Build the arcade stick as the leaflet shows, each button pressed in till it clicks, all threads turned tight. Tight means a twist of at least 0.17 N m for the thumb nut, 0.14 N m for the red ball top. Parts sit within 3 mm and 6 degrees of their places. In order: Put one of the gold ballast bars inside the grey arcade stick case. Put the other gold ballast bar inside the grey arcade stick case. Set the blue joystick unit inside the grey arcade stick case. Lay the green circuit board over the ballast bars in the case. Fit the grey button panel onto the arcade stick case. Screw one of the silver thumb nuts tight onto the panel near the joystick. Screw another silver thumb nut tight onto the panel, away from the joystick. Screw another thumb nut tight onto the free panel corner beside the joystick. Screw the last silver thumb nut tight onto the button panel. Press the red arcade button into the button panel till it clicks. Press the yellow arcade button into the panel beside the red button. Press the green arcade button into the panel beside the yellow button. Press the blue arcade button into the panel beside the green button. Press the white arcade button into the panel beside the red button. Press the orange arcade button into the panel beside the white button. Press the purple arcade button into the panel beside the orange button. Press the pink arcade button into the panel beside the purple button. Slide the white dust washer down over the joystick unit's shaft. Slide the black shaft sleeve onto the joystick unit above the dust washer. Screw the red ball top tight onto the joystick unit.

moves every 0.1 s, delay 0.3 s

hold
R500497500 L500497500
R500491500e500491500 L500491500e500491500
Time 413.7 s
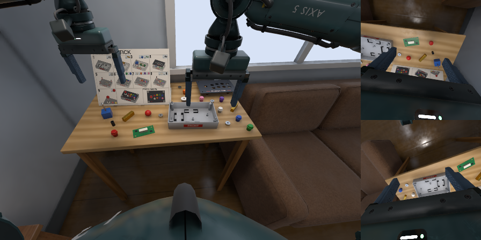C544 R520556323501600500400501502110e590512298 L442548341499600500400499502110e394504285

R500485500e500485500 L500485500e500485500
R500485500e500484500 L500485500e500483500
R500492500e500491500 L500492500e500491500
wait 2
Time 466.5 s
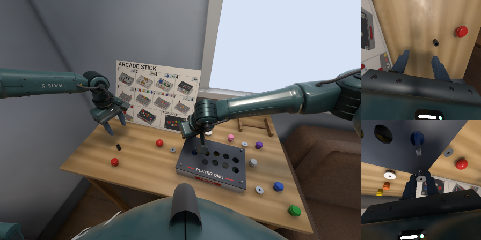C544 R509610339486592538406501465022e587534304 L432607347499600499448499415054e391524291

R500503500
R500503500
hold
R500500500
hold
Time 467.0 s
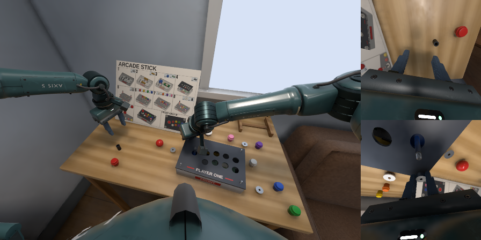C544 R509612339486592538406500465022e587535304 L432607347499600499448499415054e391524291

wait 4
R500501500496497499512
R500501501491494497500
R500501501489492496500
R500500501489492495500
R500501500490492495500
R499500500490492495500
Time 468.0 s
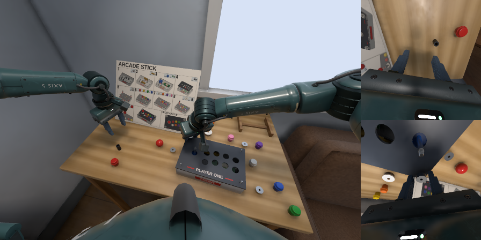C544 R509612339487595530408500460034e586535304 L432607347499600499448499415054e391524291

R499500499490492495500
R500500500490492494500
R500500500490492494500
R500500500490497494484
R500500500494520497500
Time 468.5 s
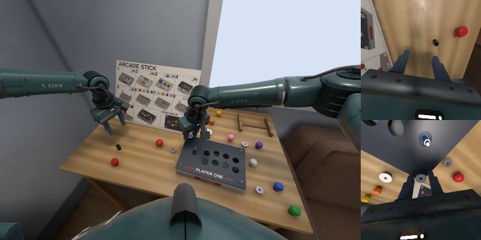C544 R509612339493599510415500447034e581535306 L432607347499600499448499415054e391524291

R500500500498544499500
R500500500500558500500
R500500500500560500500e497496501
R499500500500560500493
R499500500500561500504
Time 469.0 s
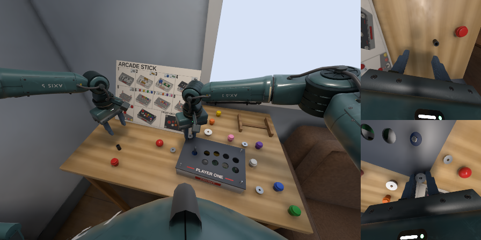C544 R509612339500600500402500479024e575536308 L432607347499600499448499415054e391524291

R499500500500561500500
R499500500500561500500e498495500
R498500500500561500500
R498500501500560500500
R499500502500561500500
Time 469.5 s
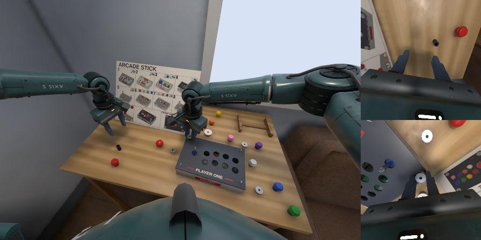C544 R510613339500600500435500576023e574535308 L432608347499600499448499415054e391525292

R499500502501560501500
R499500502501561500500e497493500
R499500502501561500500
R499500502501561500500
R499500502501560500500
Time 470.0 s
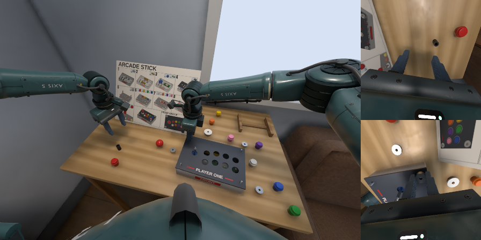C544 R509612339500600499526500597023e574533308 L432607347499600499448499415054e391524292

R500500502501560500500
R500500502501557500500
R500500501501544500500e497493500
R500500501501531500500
R500500501501522500500
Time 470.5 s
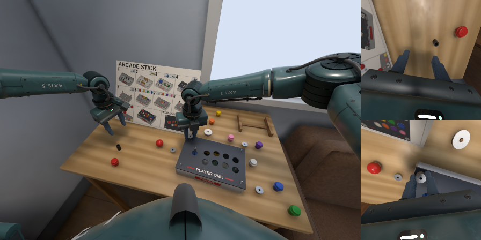C544 R510612339500600499599500513023e573530308 L432607347499600499448499415054e391524292

R500500501500520500500
R500499501500520500500
R500499501500523500500
R500499501500536500500
R500499501500550500500
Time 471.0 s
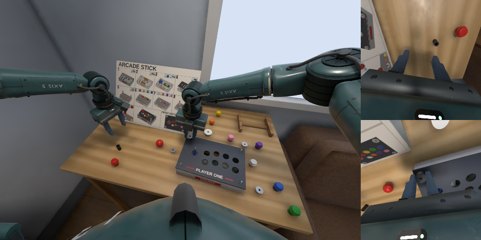C544 R510613339500600499593500462023e572528308 L432608347499600499448499415054e391525291

R500499501500558500500
R500499501500556500500
R499499501500536500500
hold
hold
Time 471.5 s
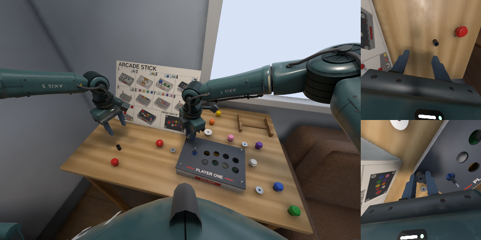C544 R510613339500600499548499412023e571526308 L432608347499600499448499415054e391525291

R500499501500500500500
R500499501500496500512
R500499501500476500500e499499500
R500500500500454500500
R500501500500442500500
